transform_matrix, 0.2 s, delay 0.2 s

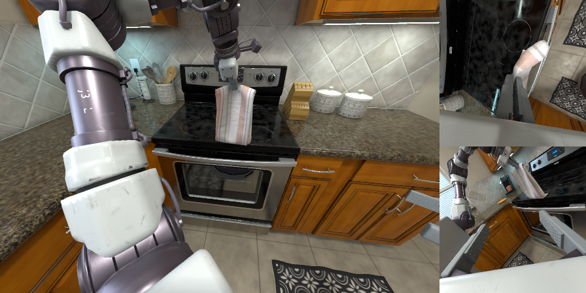R 458 -23 1104, -16 98 -7, 96 14 -25, 104. L 497 489 1195, 49 24 -84, -59 -62 -52, 4. Camera 108 72 1333, 50 65 -57, 80 -61 0
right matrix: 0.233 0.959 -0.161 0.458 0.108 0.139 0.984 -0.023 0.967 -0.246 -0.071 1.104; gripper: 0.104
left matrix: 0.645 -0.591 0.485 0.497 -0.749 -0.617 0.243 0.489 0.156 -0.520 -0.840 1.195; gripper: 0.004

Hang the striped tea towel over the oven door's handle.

right matrix: 0.231 0.960 -0.160 0.457 0.107 0.139 0.985 -0.024 0.967 -0.245 -0.070 1.104
left matrix: 0.645 -0.581 0.497 0.477 -0.749 -0.608 0.262 0.467 0.150 -0.541 -0.828 1.273; gripper: 0.000
